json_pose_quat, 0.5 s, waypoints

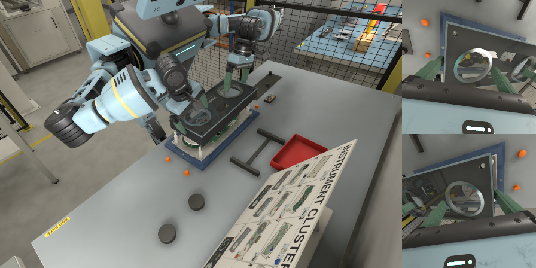R 436 -217 129, 0 31 -95, 0 -95 -31, 110. L 437 21 131, 0 -30 -95, 0 -95 30, 110. Base. Camera 848 -611 596, -51 51 -69, 75 65 -6
{"right": {"position": [0.436, -0.217, 0.129], "rotation": [0.157, -0.988, -0.002, 0.002], "gripper": 0.110}, "left": {"position": [0.437, 0.021, 0.131], "rotation": [0.154, 0.988, 0.000, 0.000], "gripper": 0.110}, "base": [0.000, 0.000, 0.000]}

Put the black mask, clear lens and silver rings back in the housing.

{"right": {"position": [0.430, -0.215, 0.088], "rotation": [0.178, -0.984, -0.006, 0.002]}, "left": {"position": [0.431, 0.002, 0.090], "rotation": [0.178, 0.984, -0.005, 0.000]}}
